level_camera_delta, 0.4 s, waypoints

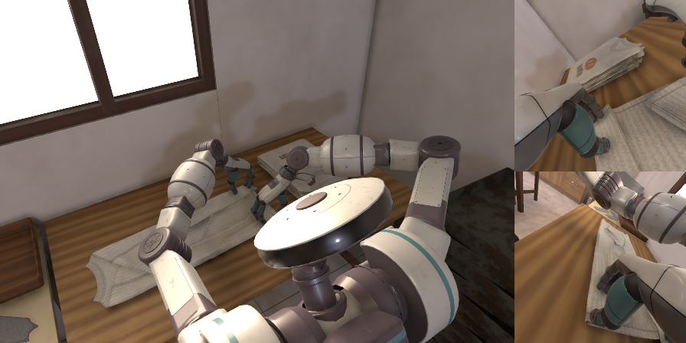R 21 933 1010, -2 100 -1, -93 -2 -36, 45, tips 22 25 153, 30 91 155, 6 91 154. L -98 932 1195, 1 100 0, -76 1 -66, 45, tips 21 -25 153, 30 -91 155, 6 -91 155. Base. Camera 962, -2 58 81, 100 3 0

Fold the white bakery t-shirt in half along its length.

R498510500500500500501t500500500i500500500m500500500 L498510500500501500500t500500500i500500500m500500500 B499500500
